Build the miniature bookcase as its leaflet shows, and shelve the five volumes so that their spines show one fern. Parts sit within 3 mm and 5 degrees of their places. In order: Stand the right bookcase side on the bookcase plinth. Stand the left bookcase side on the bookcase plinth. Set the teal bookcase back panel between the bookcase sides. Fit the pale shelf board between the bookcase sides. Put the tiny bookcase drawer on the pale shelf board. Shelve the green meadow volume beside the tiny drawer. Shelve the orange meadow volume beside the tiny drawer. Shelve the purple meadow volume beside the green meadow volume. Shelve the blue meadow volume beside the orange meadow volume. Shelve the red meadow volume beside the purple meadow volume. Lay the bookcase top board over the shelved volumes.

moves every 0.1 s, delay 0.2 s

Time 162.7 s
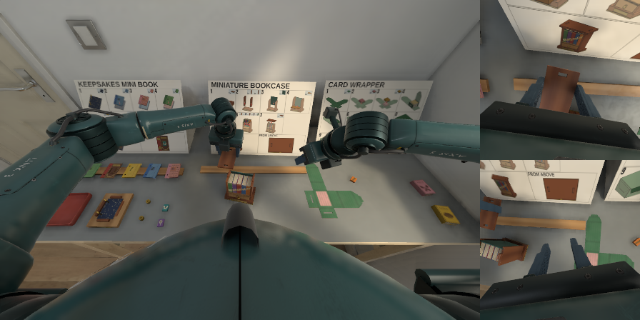C550 R550598331487589543596500530040e625537276 L490616357503598517598500482060e424554309 E500550

L506486501500519500500
L506487499500518500500
L506487498500518500500
L507488496500518500500
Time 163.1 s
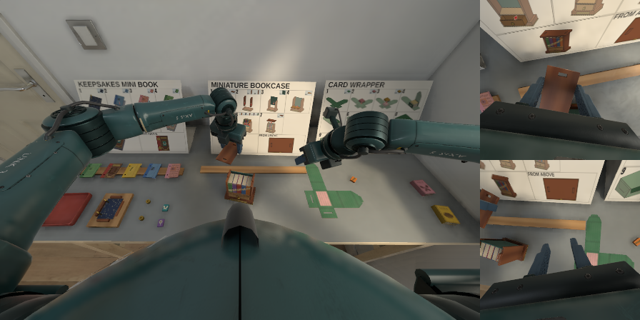C550 R550598331487589543596500530040e625537276 L493609358508598516590500456060e425551310 E500550

L507489495500518500500
L506490494499518500500
L506491493499518500500
L506491491500518500500
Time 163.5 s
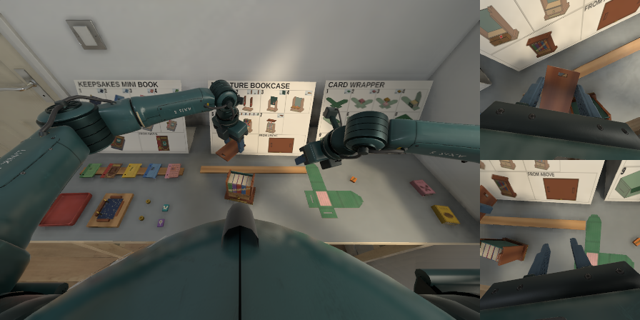C549 R550598331487589543596500530040e625537276 L496605356512598514575500434060e425549310 E500550

L506492489500518500500
L506492488500518500500
L506492488500518501500
L507493487499518500500
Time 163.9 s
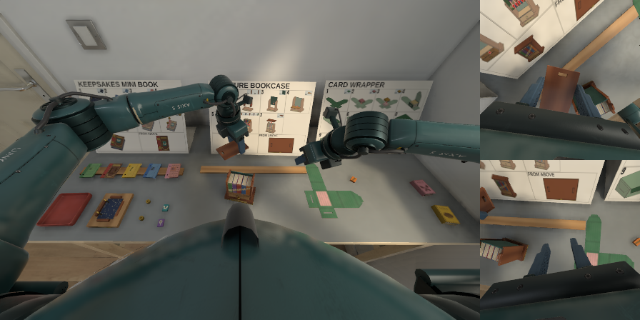C549 R550598331487589543596500530040e625537276 L498601352515598510555500417060e424547310 E500550

L507494485499519500500
L506496481500519500500
L506498477500518500500
L506500474499518500500
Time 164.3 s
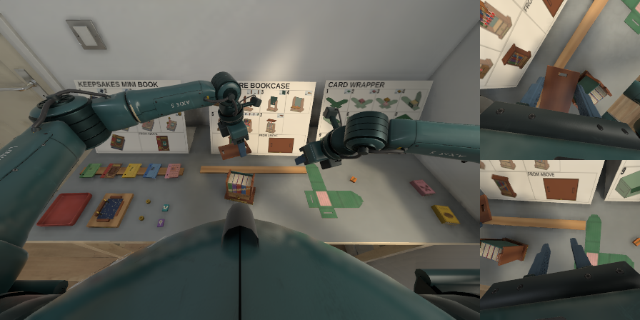C550 R550598331487589543596500530040e625537276 L501598346516598505531500405060e424546310 E500550

L506501470499518500500
L506502468500518500500
L506503468500518500500
L506505470499517500500
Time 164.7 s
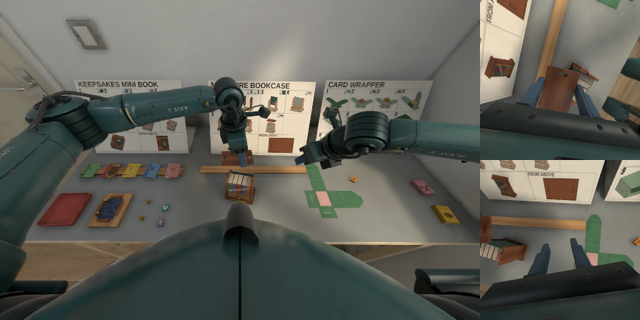C550 R550598331487589543596500530040e625537276 L504598334517598501505500400060e423546310 E500550

L505508473499515500500
L503510483500510500500
L501510494
L500506499
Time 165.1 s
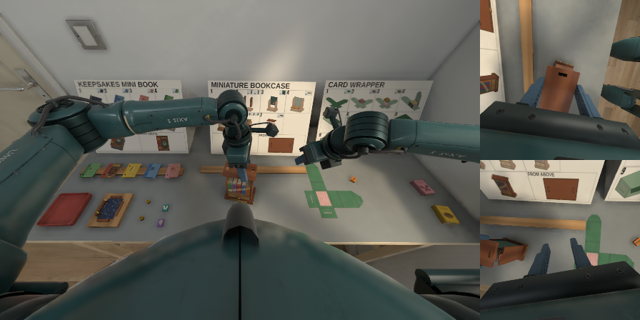C550 R550598331487589543596500530040e625537276 L506601323517598497482500402060e422548309 E500550

hold
L500500500
hold
hold
L500502500500501500500
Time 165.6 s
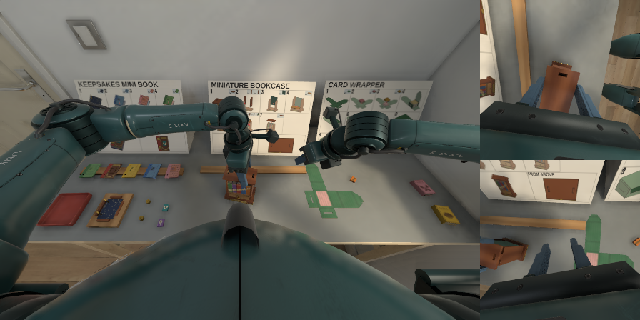C549 R550598331487589543596500530040e625537276 L506603322517598497480500402060e422549309 E500550

L500503499500502499500
L500503498
L500501499
hold
hold
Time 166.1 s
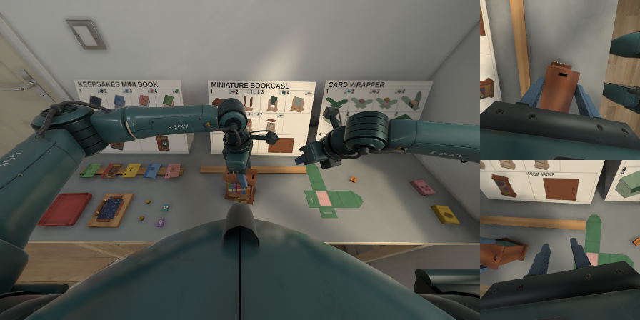C550 R550598331487589543596500530040e625537276 L506604322518598497479501402060e422550309 E500550

hold
L500501500
L500502500
L500504500
L500505500
L500505500
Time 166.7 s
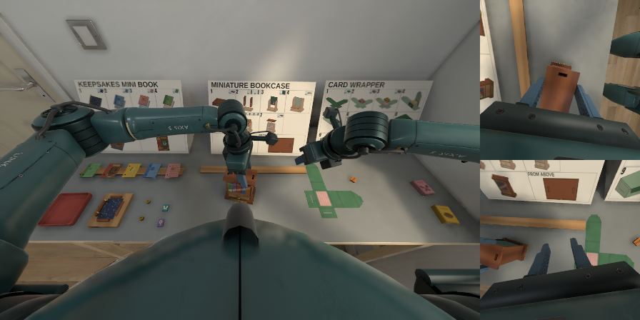C550 R550598331487589543596500530040e625537276 L506605322518598497479501402060e422550309 E500550

L500505500
L500504500
hold
hold
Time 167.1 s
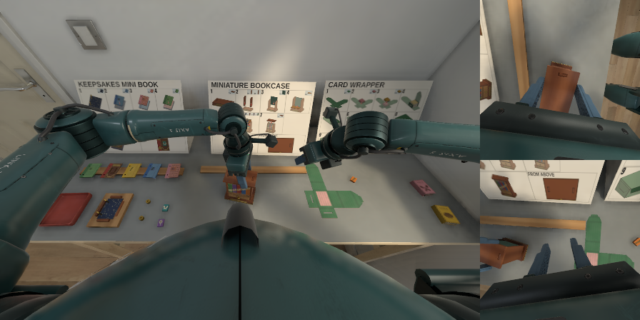C549 R550598331487589543596500530040e625537276 L506607322518598497479501402060e422551309 E500550

L500501500500500501516
hold
L500501500500500500500
hold
hold
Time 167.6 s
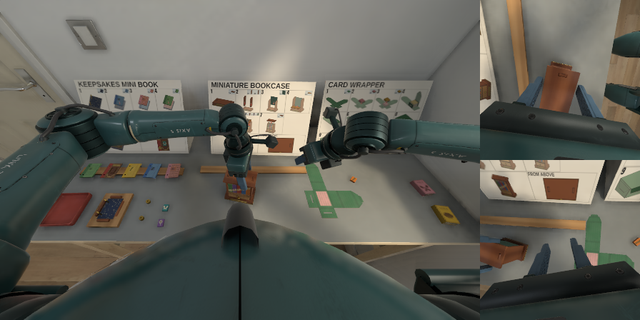C550 R550598331487589543596500530040e625537276 L506607322517598497479500402070e423551309 E500550

hold
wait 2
L500495500
L500488500
L499477501
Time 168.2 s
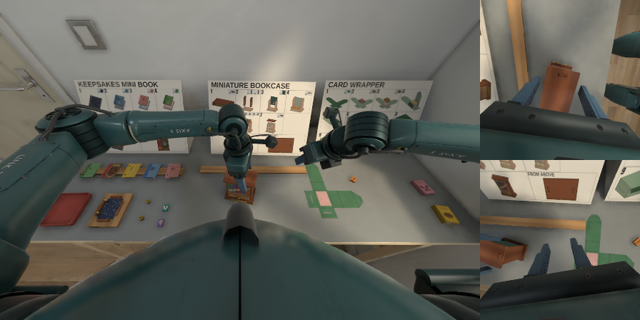C550 R550598331487589543596500530040e625537276 L506607322518598497479500402076e422551309 E500550

L499468501
L497460502
L495457501
L494457501
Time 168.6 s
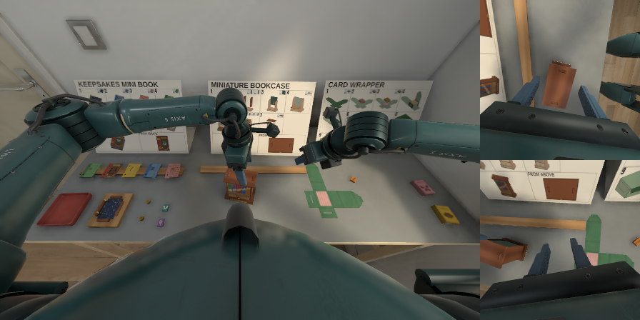C550 R550598331487589543596500530040e625537276 L505596322518598497479501402076e422547309 E500550

L495459501
L496468502
L497478502500499500500
L499489501
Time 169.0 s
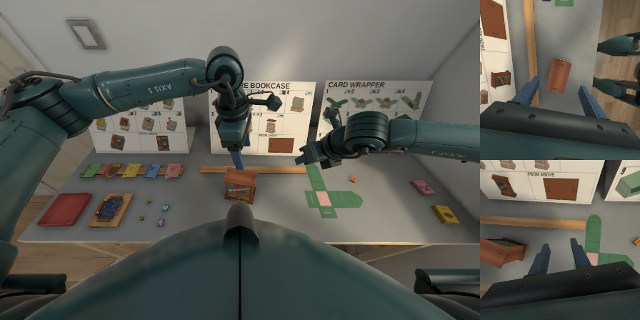C549 R550598331487589543596500530040e625537276 L503579322518598497478501402076e420538310 E500550

hold
hold
hold
hold
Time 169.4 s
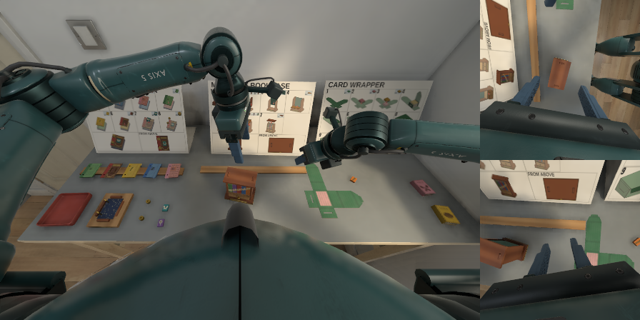C549 R550598331487589543596500530040e625537276 L503575322518598497479501402076e420535310 E500550

hold
hold
hold
hold
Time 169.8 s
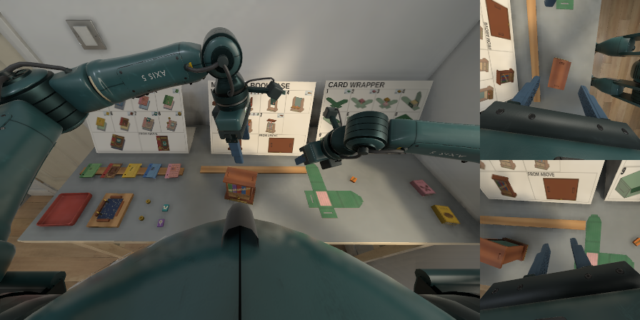C550 R550598331487589543596500530040e625537276 L503575322518598497479501402076e420535310 E500550

hold
hold
hold
hold
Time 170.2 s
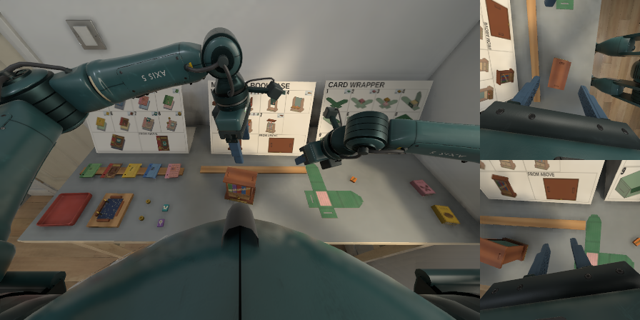C550 R550598331487589543596500530040e625537276 L503575322518598497479501402076e420536310 E500550

done
